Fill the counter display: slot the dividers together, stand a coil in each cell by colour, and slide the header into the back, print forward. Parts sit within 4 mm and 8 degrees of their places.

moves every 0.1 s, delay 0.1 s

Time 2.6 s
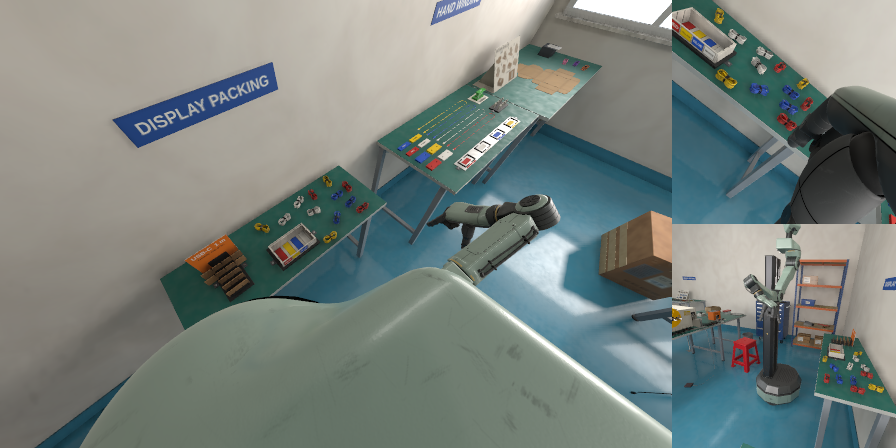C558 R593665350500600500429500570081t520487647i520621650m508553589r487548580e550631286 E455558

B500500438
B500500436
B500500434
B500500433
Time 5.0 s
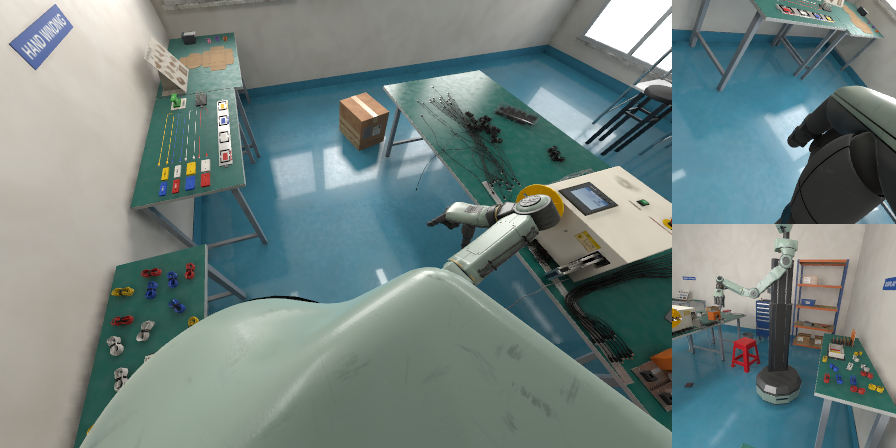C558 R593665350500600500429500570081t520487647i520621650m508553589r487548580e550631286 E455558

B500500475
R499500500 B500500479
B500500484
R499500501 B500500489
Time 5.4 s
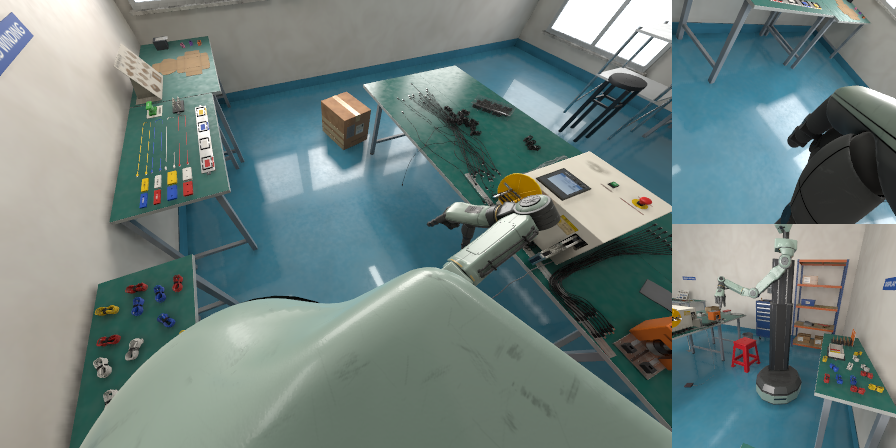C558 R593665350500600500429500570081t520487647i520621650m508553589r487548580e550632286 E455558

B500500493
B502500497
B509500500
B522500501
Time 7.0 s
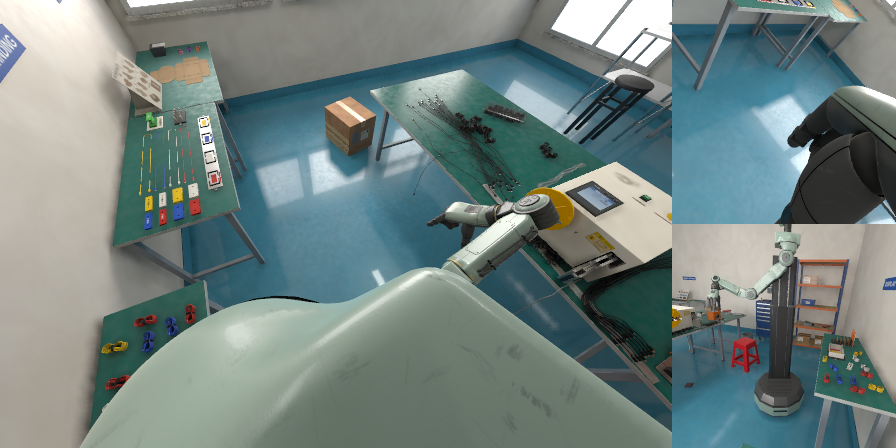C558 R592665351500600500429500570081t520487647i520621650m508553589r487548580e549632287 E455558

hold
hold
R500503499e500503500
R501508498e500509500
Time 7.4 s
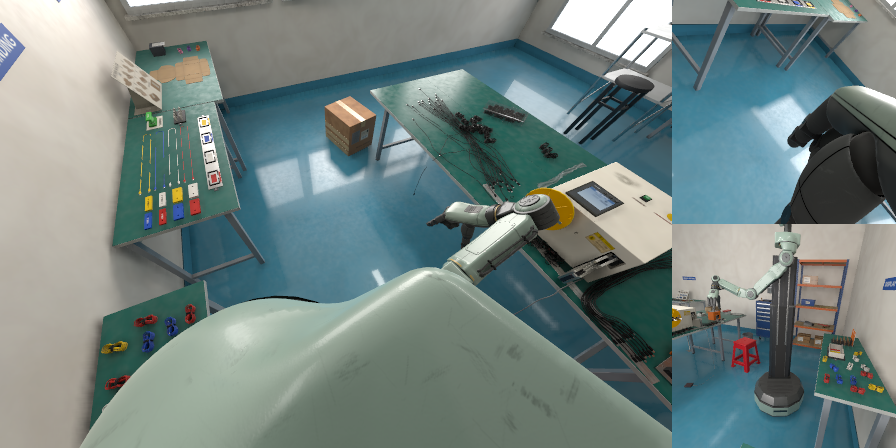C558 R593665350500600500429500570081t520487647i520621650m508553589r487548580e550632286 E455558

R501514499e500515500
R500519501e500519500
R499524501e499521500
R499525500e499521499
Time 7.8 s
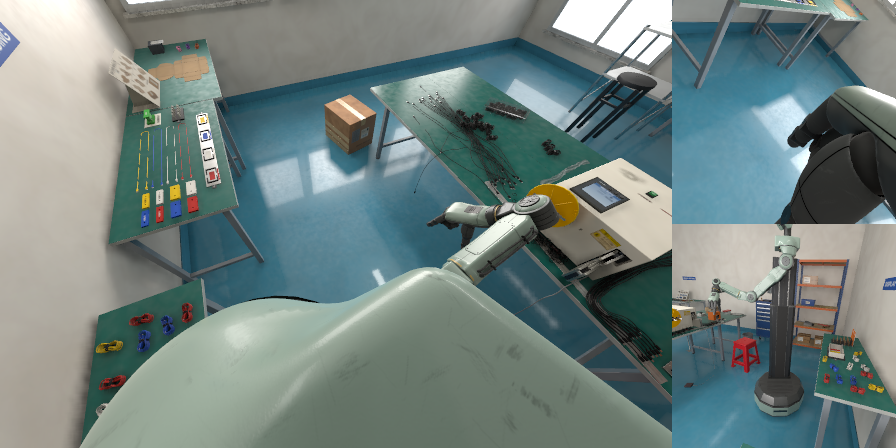C558 R593666350500600500429500570081t520487647i520621650m508553589r487548580e550632286 E455558

R500522499e499520500
R500520499e500520500
R500520500e500520500
R500518501e500520500
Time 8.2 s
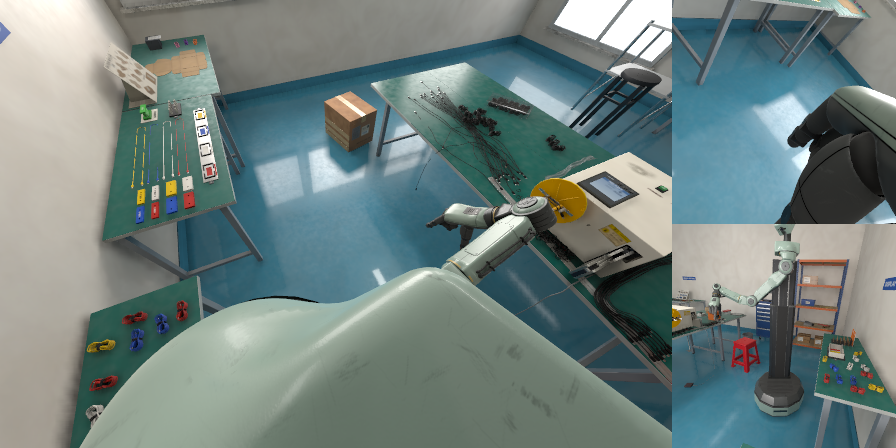C558 R592667350500600500429500570081t520487647i520621650m508553589r487548580e549632286 E455558

R500518500e500520500
R500520500e500520500
R500520500e500520500
R500519500e500520500
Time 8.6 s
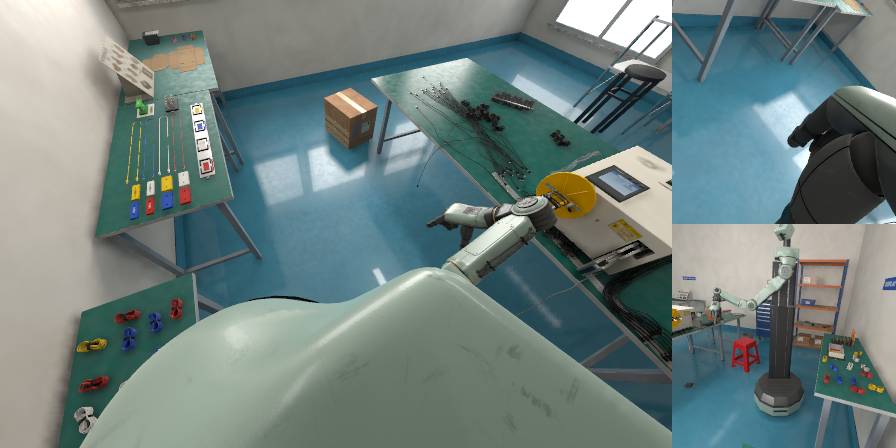C558 R593667350500600500429500570081t520487647i520621650m508553589r487548580e550632286 E455558

R500520500e500520500
R500520500e500520500
R499520500e500520500
R500518500e500520500
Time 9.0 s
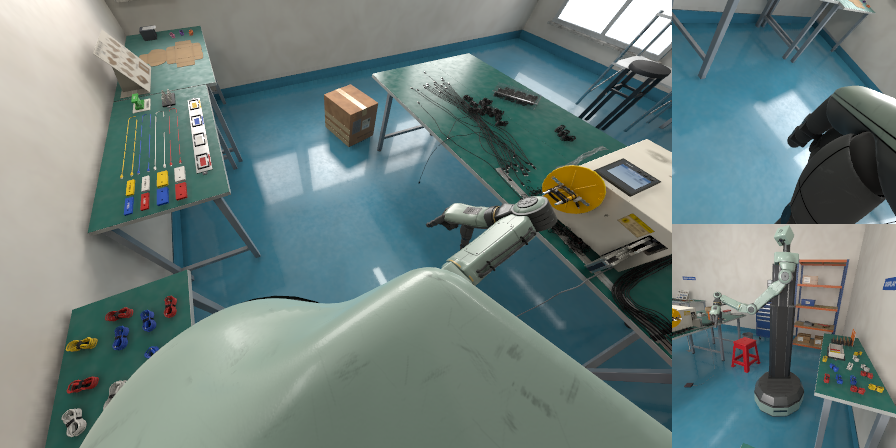C558 R592667350500600500429500570081t520487647i520621650m508553589r487548580e550632286 E455558

R500517499e500520500
R500514499e501519500
R500509500e501513501
hold
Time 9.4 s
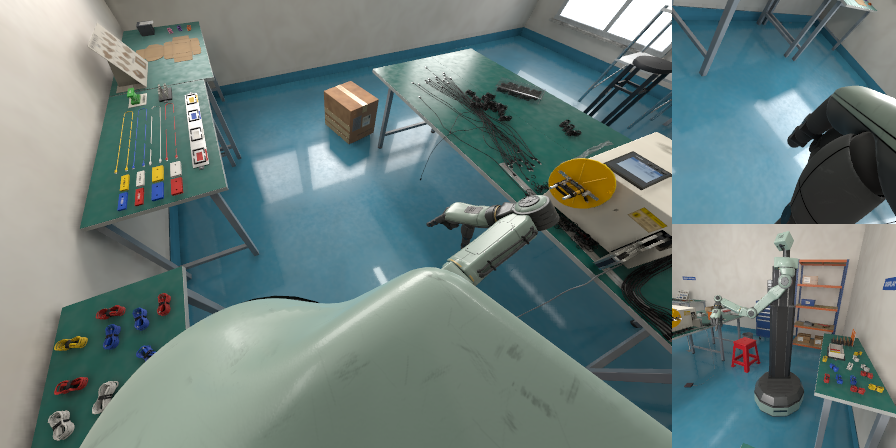C558 R593665350500600500429500570081t520487647i520621650m508553589r487548580e550631286 E455558

hold
hold
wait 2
E503500
E516500
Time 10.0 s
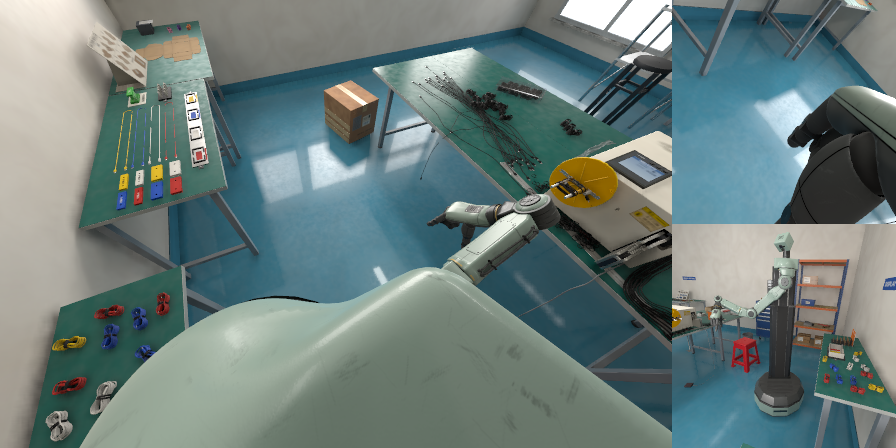C558 R593665350500600500429500570081t520487647i520621650m508553589r487548580e550631286 E455558

E540500
E569501
E598501
E624501
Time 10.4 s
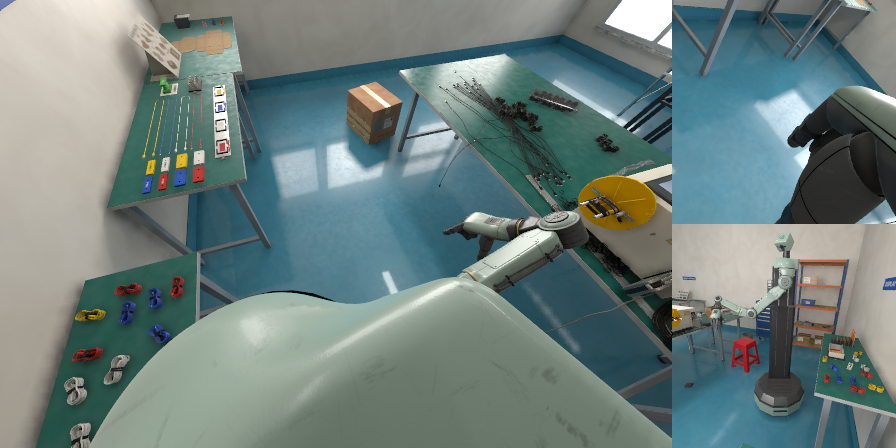C558 R613665330500600500444500583081t520487647i520621650m508553589r487548580e559631275 E466558

E643501
E657502
E663502
E662502
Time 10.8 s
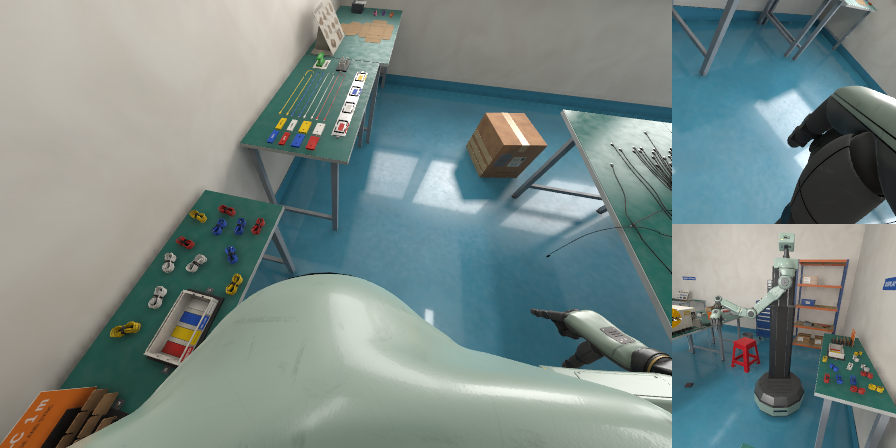C558 R646665244500600500503500600081t520487647i520621650m508553589r487548580e570631232 E502558

E654502
E638501
E617501
E590501
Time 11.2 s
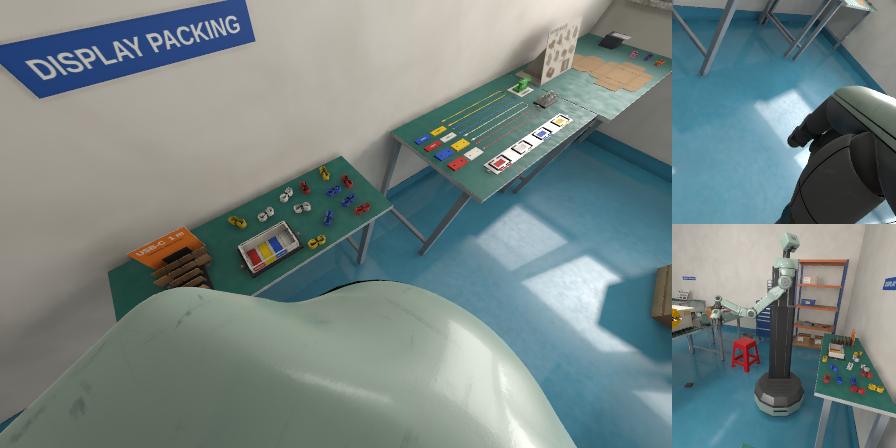C559 R619665151500600500564500577081t520487647i520621650m508553589r487548580e552631189 E540558

E559501
hold
hold
hold
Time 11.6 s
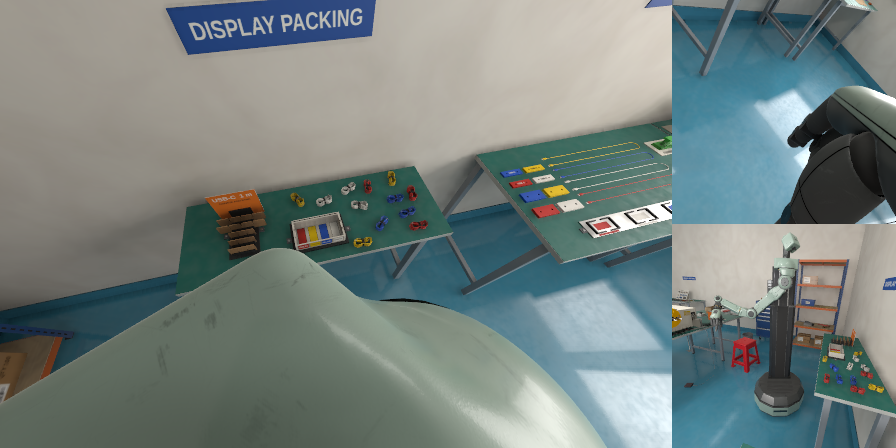C559 R593665123500600500582500557081t520487647i520621650m508553589r487548580e538631176 E555559

hold
hold
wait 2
R501507515499499499500t500503501i500497500
R505513530t500507501i500494500
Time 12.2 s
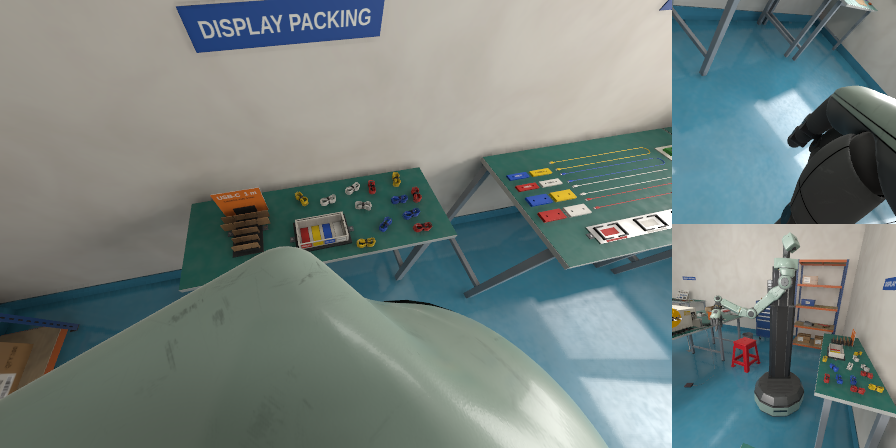C559 R593666125501600499582500557080t520487648i520619650m508553589r487548580e537633179 E556559

R519515541498498498500t500510501i500492500
R533513545497497497500t500511500i500494499
R541512545497496497500t500510500i500493499
R542510544497496497500t500510500i500492500
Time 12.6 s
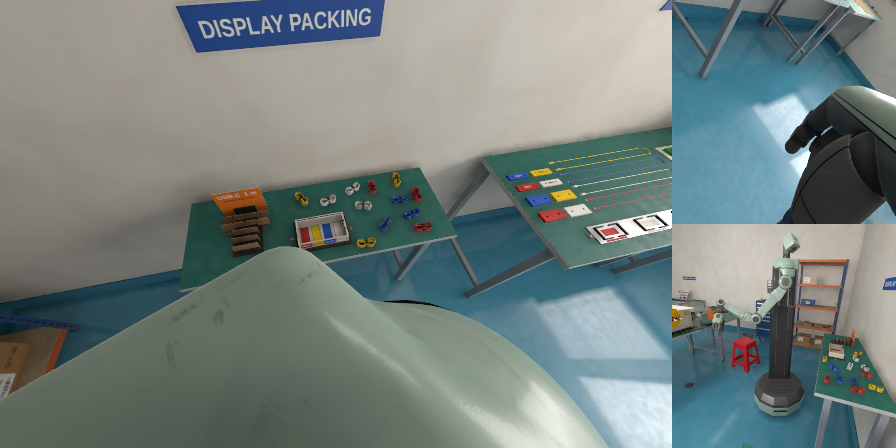C559 R605672143504600495579500561061t520500649i520609650m508553589r487548580e540643192 E556559

R542509544497496497500t500511500i500490500
R542508544497497497500t500511500i500489500
R542507545497497497500t500511500i500489500
R542506545497497497500t500510500i500489500
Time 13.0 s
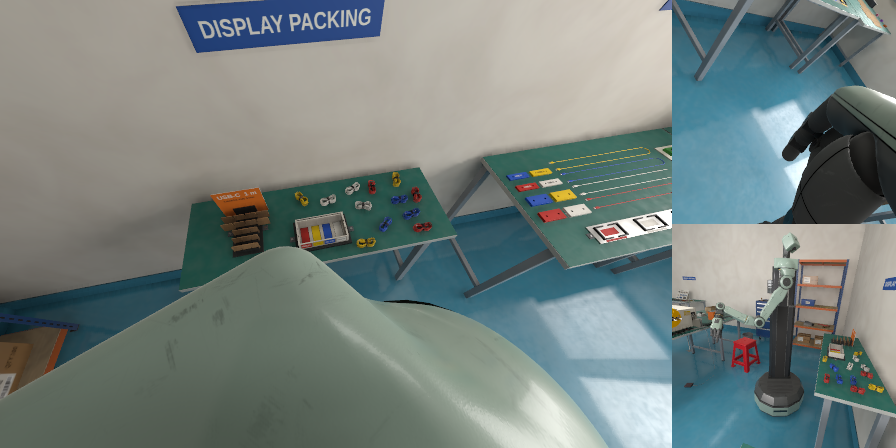C559 R624675163508599490576500565042t520513649i520596650m508553589r487548580e545647204 E556559

R541506545497496496500t500510500i500489500
R541506545497496496500t500509500i500489500
R540506546497497497500t500510500i500489500
R540505547498497497500t500510500i501489500
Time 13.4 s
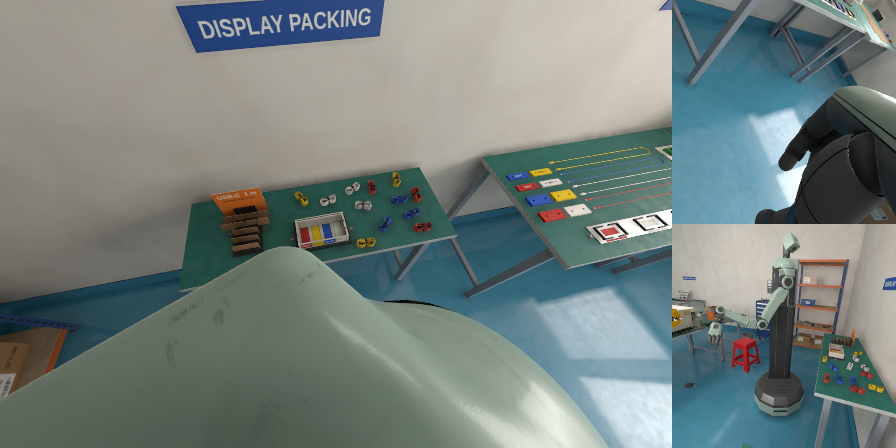C559 R643678183512598486573501569024t520525649i520583650m508553589r487548580e551648214 E556559

R539505548498497497500t500510500i501494500
R537505548497497497500t500510500i501494500
R531505551497496496500t500502499i500495499r500500499
R523504554497496496500t501514496i502482495m500500498r500500497
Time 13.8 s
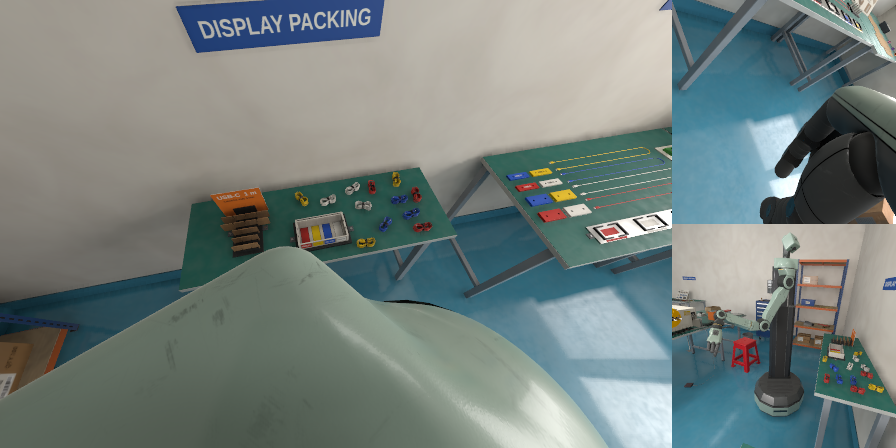C559 R659680205517597482569501572009t520536649i521574650m508553589r487548580e556648223 E556559

R511504558496496496500t500501500i500498500m500500501r500500499
R503504561496495496500t500501501m500500501r500500501
R498504562496495497500t499498502
R495504562496495497500t501510497i502491497m500500498r500500499
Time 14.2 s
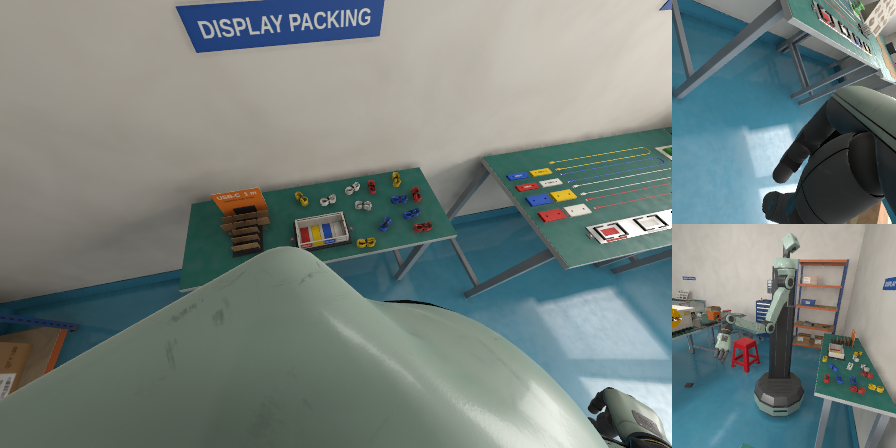C559 R662682232523595477564503577005t520538649i521571650m508553590r487548580e553652234 E556559

R492504561497495497500t500501500i500501500m500499500r499500500
R490503561497495497500r499500500
R488502561497495497500m500500501r500500501
R486502560497495498500
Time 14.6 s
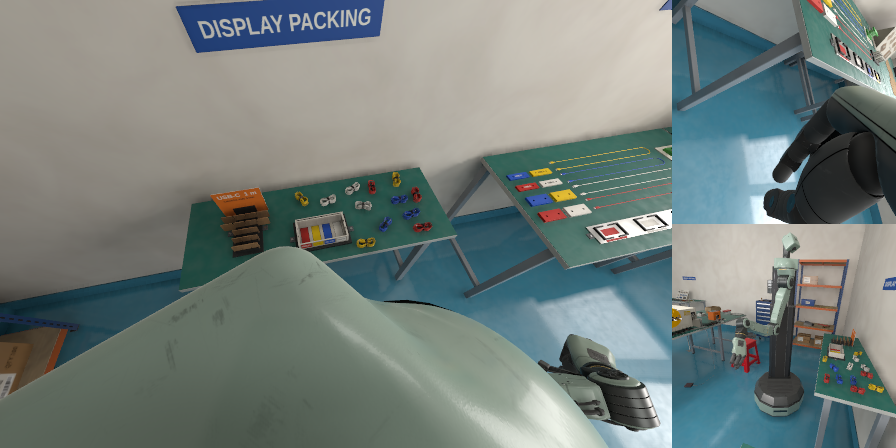C559 R657683259529592474558505581003t520540648i522572650m508552590r486548580e546655245 E556559

R483503559497495499500
R482503559497495498500
R480502558498496498500
R477501557498496499500
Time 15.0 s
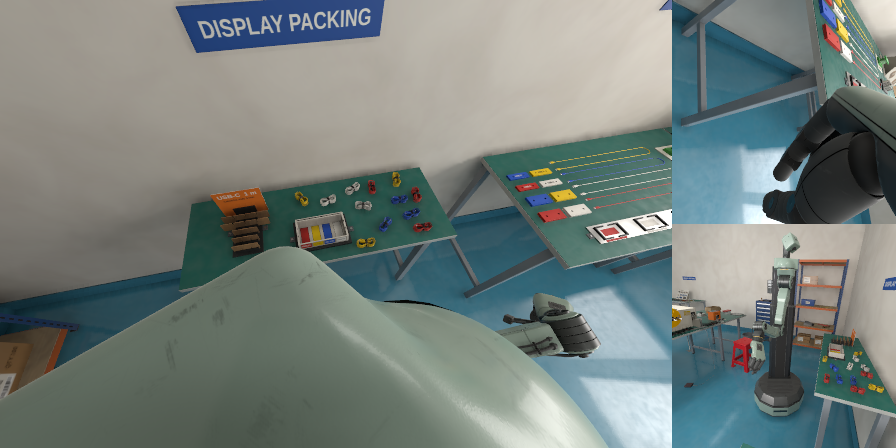C559 R649684285533590471553508584004t520540649i522572650m508553590r487548580e540657252 E556559

R476501557498496499500
R474501556498496500500
R472501555499496500500
R471501554499496500500
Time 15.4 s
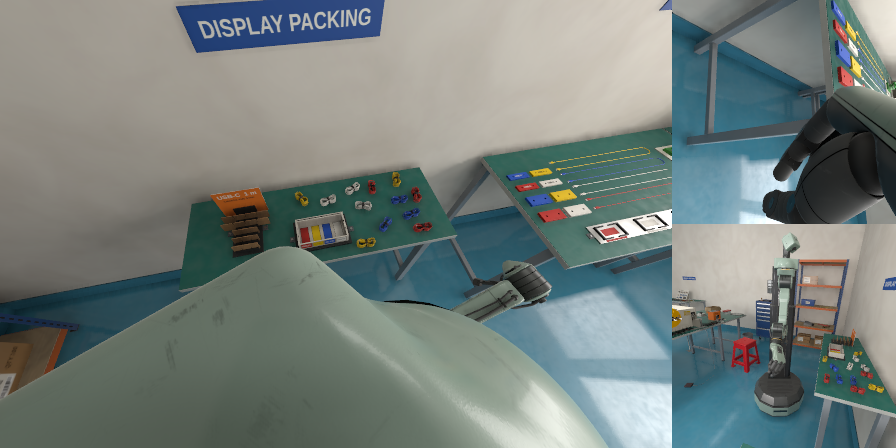C559 R638685310536588470548510587004t520539649i522572650m508553590r487548580e536657259 E556559

R469501553499496501500
R468500553499497501500
R466500551500497501500
R465501550500497501500
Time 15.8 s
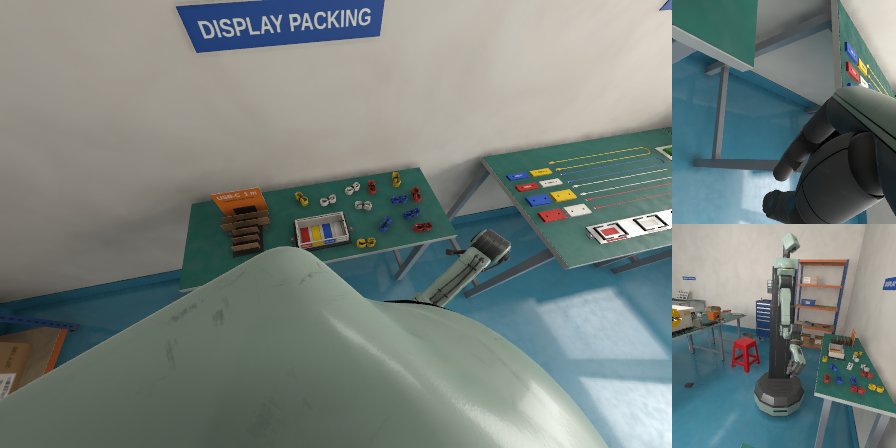C559 R623685334536588470544513589004t520539649i522572650m508553590r487548580e534656267 E556559

R464501549500497501500
R462500548500497502500
R461499547501497502500
R460499546501497502500
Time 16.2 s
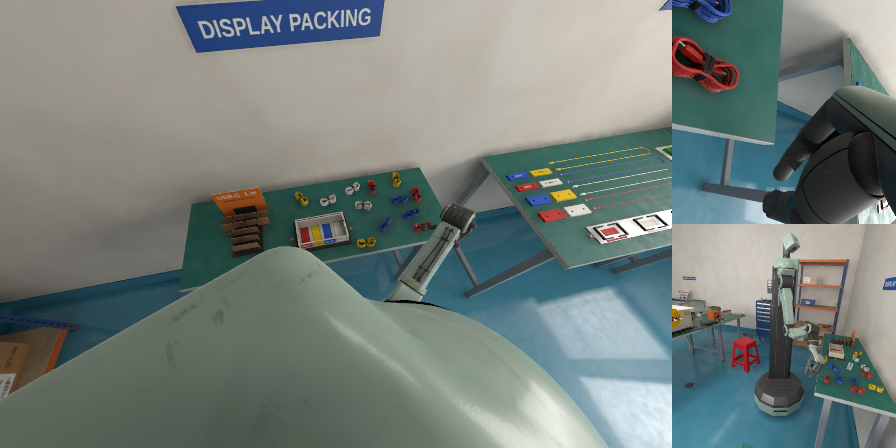C559 R606685355536589471540514591004t520539649i522572650m508553590r487548580e531654276 E556559

R458499544501498503500
R456500542501498503500
R455499541502498503500
R454499540502498503500
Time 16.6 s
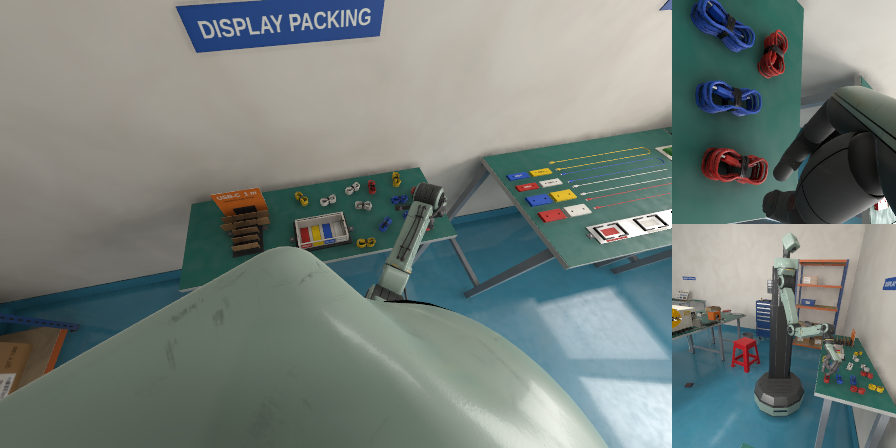C559 R586685374534590473536514592004t520539649i522572650m508553590r487548580e527651286 E556559

R453499538502498503500
R452499536502498504500
R451498535503498504500
R450498533503498504500
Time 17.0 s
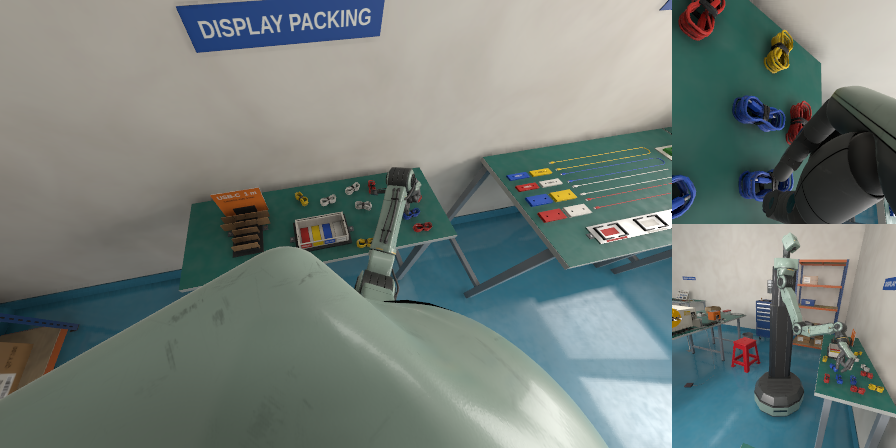C559 R565684391530592476533513593004t520539649i522572650m508553590r487548580e521648295 E556559

R448499531503498504500
R447498529504498504500
R446498527504498505500
R445498525504498505500
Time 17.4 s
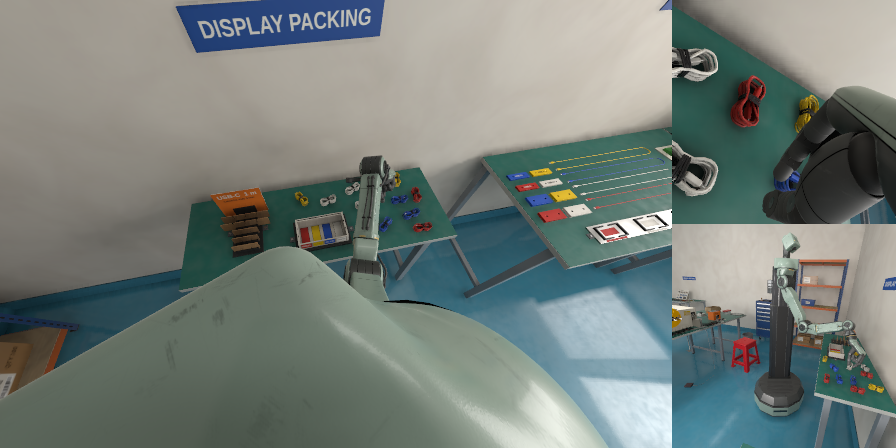C559 R541684404525595481530511595004t520539649i522572650m508553590r487548580e514644302 E556559

R445498522504498505500
R444497519504498505500
R442497514504498504500
R442497507504499504500
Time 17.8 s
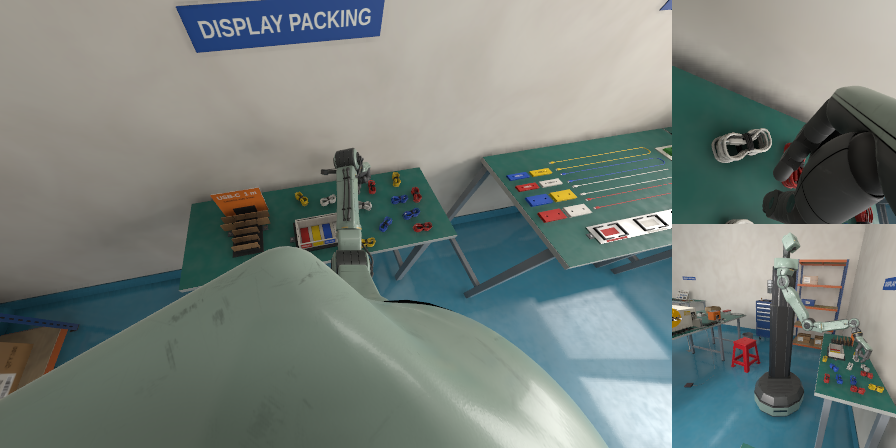C559 R515683413519597487527508596004t520539649i522572650m508553590r487548580e505641306 E556559

R442497495503499504500
R447497486503498503500
R468498488502499502500
hold
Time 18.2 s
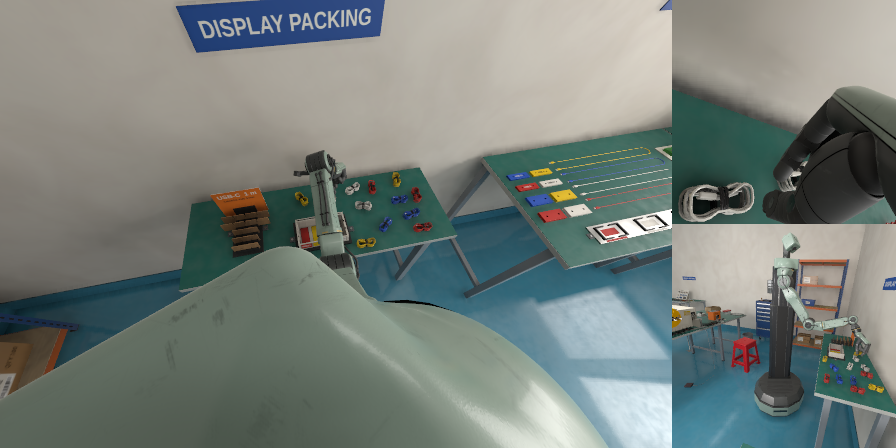C559 R494682410516598492525504597004t520539649i522572650m508553590r487548580e498643302 E556559

R501500500
hold
hold
hold
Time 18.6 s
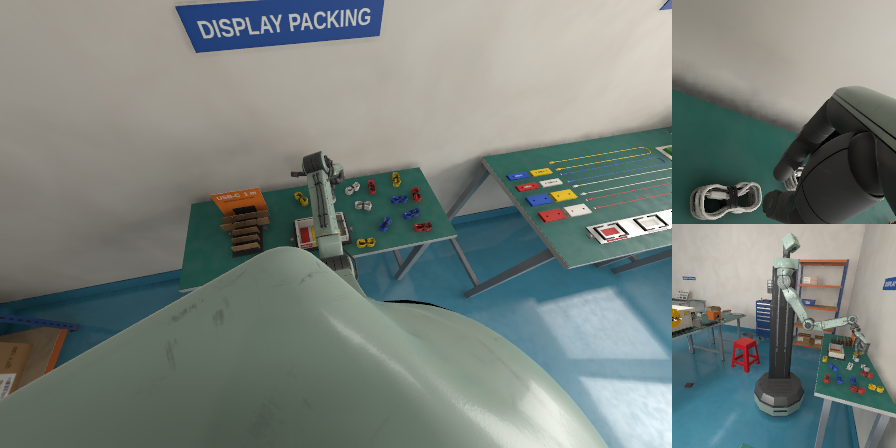C559 R493682410515598491525505597004t520539649i522572650m508553590r487548580e497643302 E556559

hold
R500499500
hold
hold
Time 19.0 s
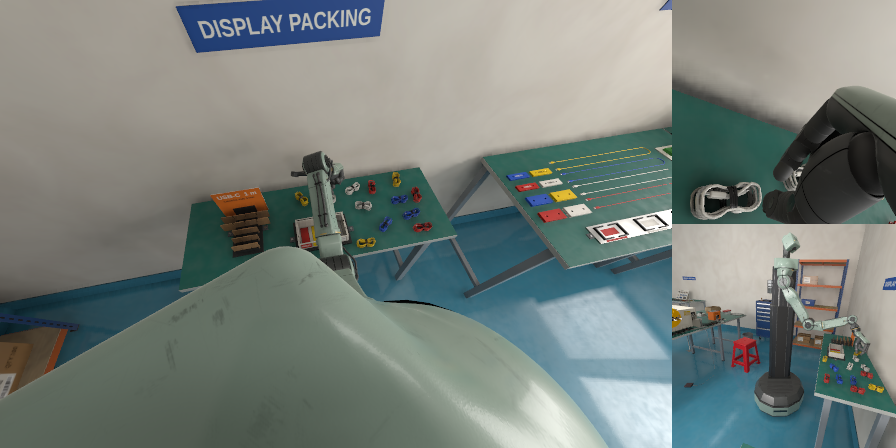C559 R493682410515599491525505597004t520539649i522572650m508553590r487548580e497643302 E556559

hold
R475499490501499501500
R451497481502498502500
R442496476503498503500
R442496476503499503500
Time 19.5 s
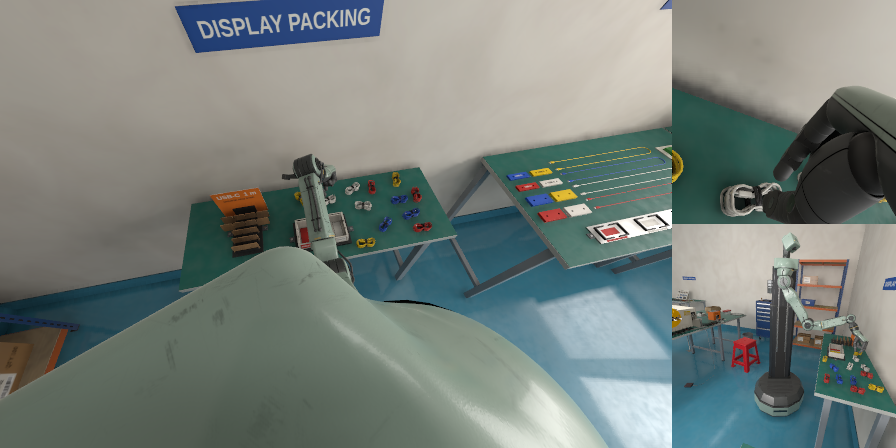C559 R479681404513599494523503597004t520539649i522572650m508553590r487548580e492646296 E556559

R443496476502499503500
R445497475502498503500
R445497474503497503500
R444496474503497503500
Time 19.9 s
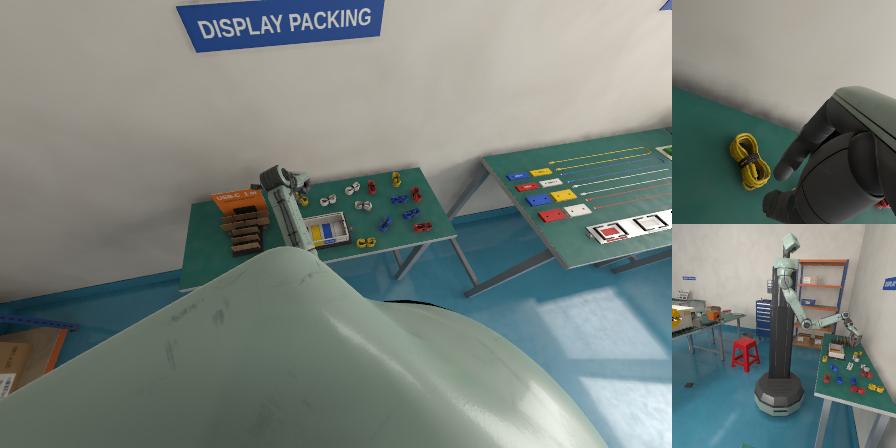C559 R454679393509600499520499598004t520539649i522572650m508553590r487548580e483648289 E556559

R445496473503497503500
R446497472503496503500
R446497473503496503500
R445497473503495503500
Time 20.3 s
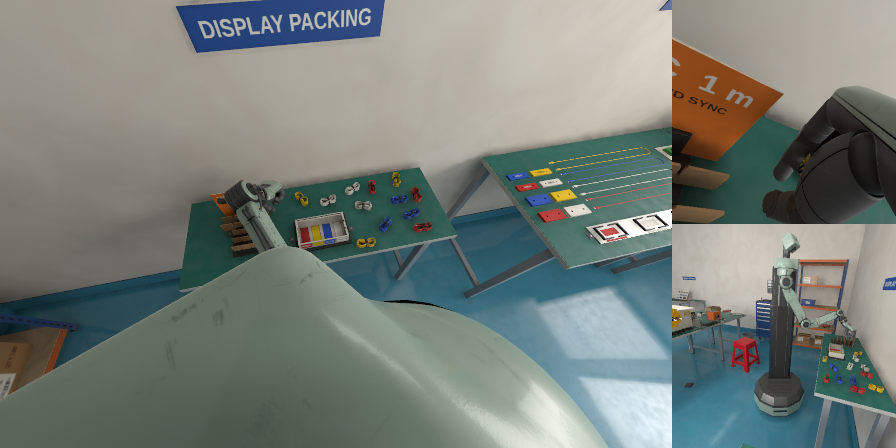C559 R429678381505600505515495599004t520539649i522572650m508553590r487548580e476648283 E556559

R446498475503493503500
R450501479504491503500
R463506489503490502500
R477511499502491501500
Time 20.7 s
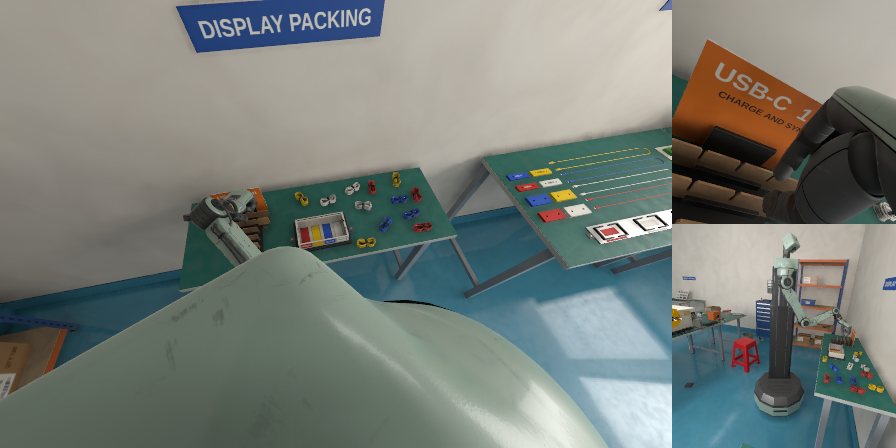C559 R406678371500599511504489599004t520539649i522572650m508553590r487548580e470648279 E556559

R490508503501494501500
R498503502
hold
hold
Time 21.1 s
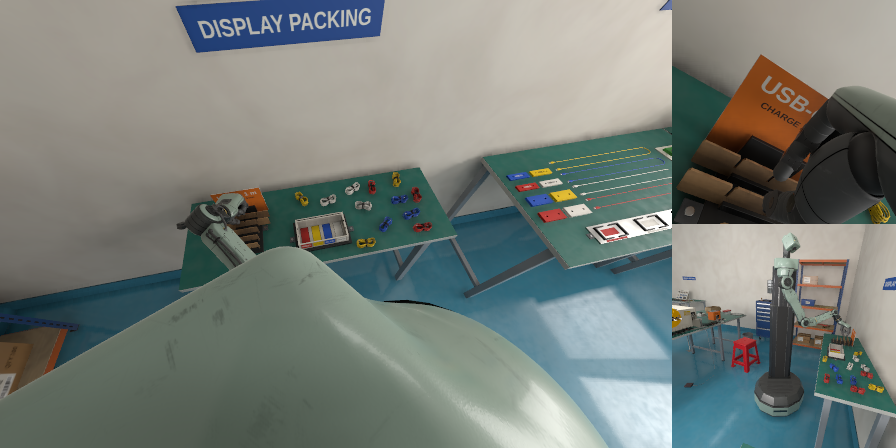C559 R401680372499599512497488599004t520539649i522572650m508553590r487548580e469648279 E556559

hold
hold
R501500501
R501500501
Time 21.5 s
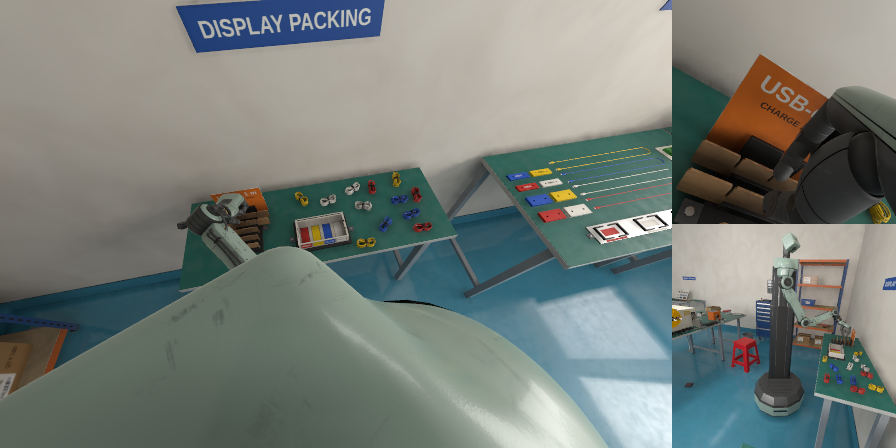C559 R402680372499599512497488599004t520539649i522572650m508553590r487548580e470648279 E556559

hold
hold
R500509500
R500518499
R500521499
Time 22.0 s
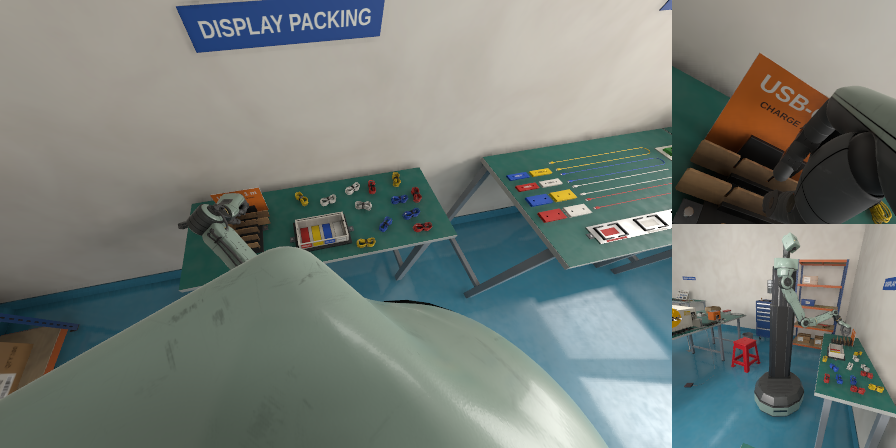C559 R402683372499599512497488599004t520539649i522572650m508553590r487548580e470648278 E556559

R500519499t500502500i500499500
R500514499t500505500i500496500
R500507500
R500503500t500505500i500496500
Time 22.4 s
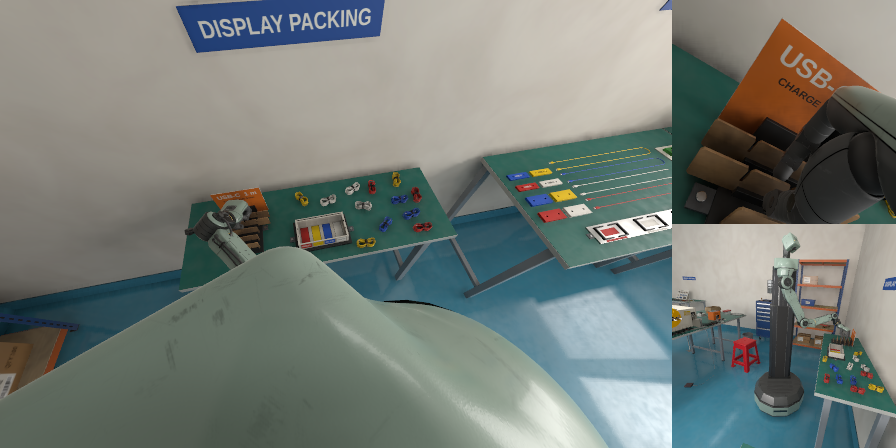C559 R402690372499599512497488599000t520542649i522570650m508553590r487548580e471649278 E556559

Rt500504500i501496500
Rt500504500i501496500
Rt500504500i501495500
Rt500501500i500497500
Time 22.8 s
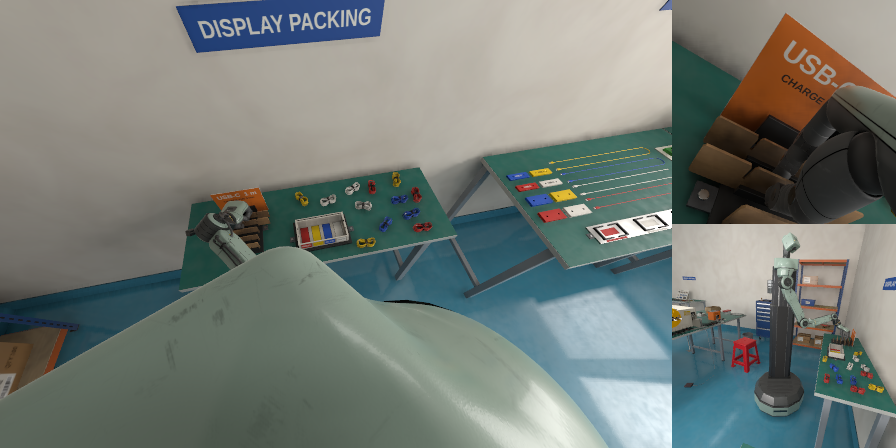C559 R402691372499599512497488599000t520547649i522566650m508553590r487548580e471649278 E556559

Rt501506497i501493497m500500498r500500499
R500499500t501513495i502487495m500499496r500500496
R500495500t502518493i503484493
R500490500m500500496r500500496
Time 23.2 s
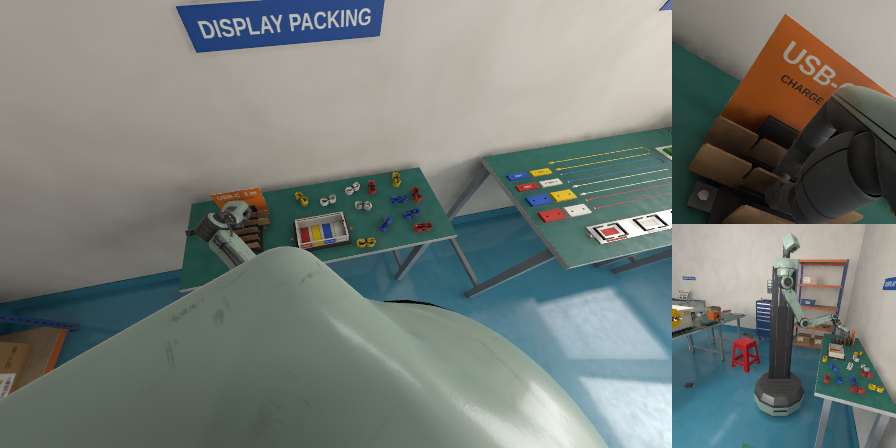C559 R402691372499599512497488599000t520548648i522564650m508552587r487548577e471649278 E556559

R500484500m500500496r500500497
R502479499m500500496r500500497
R512478497499500500500m500500496r500500497
R524480494498500499500m500500496r500501497
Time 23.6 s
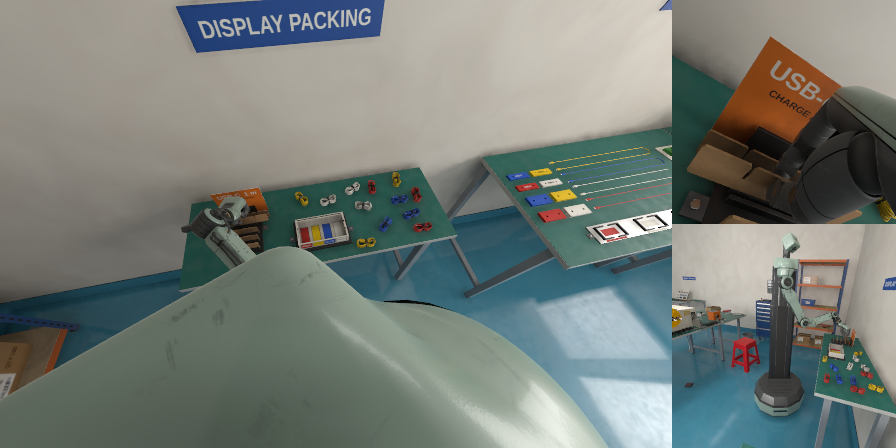C559 R403683372499599512497488599000t520548648i523564650m508552582r487548573e471649278 E556559

R539483493
R552486494499499499500m500500497r500501497
R558490496
R559493497500499499500m500501498r500501497
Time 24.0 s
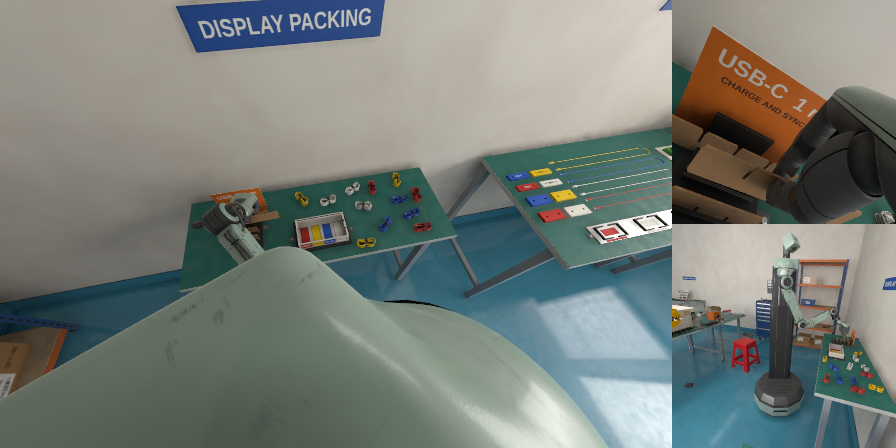C559 R421675369499599510496489599000t520548648i523564650m508552578r487550570e483654273 E556559

R559496498500499498500
R559497498
R558498499m500501499r500501499
R558499499500501498500
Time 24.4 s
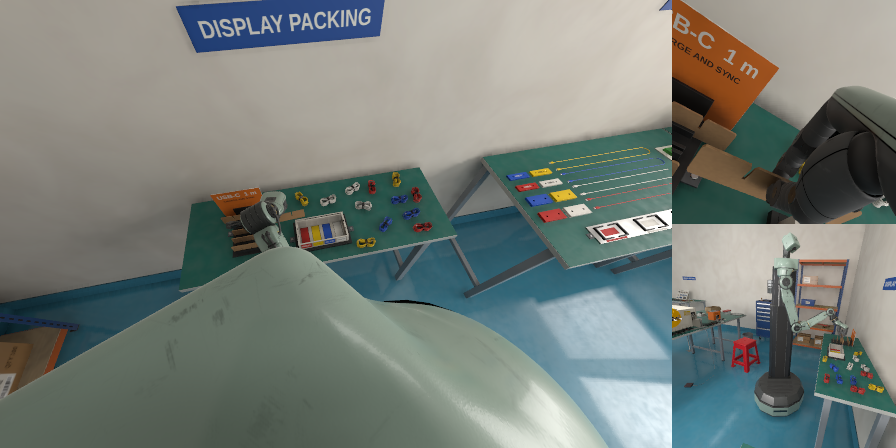C559 R448673368500599511495489599000t520548648i523564650m508553577r487551568e495659266 E556559

R558499499501501498500
R555501500501501498500
R545505500501502498500
R533507499
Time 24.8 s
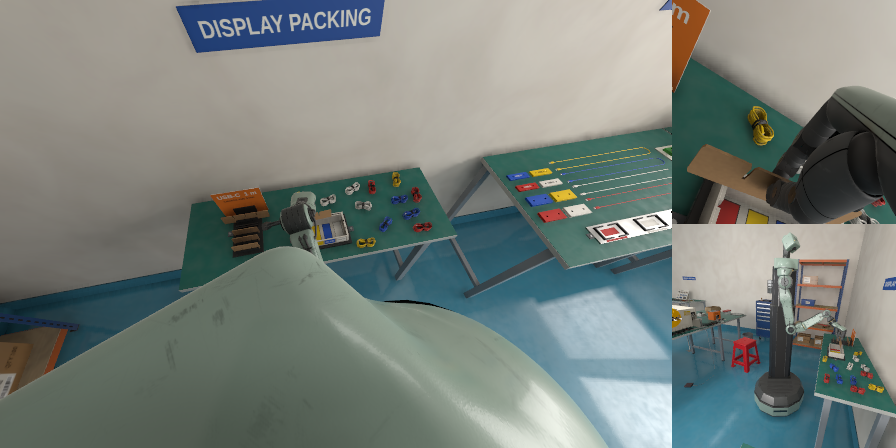C559 R472674368502599512496488599000t520548648i523564650m508554576r487551567e503661259 E556559

R518507499501501498500
R505505500
hold
hold
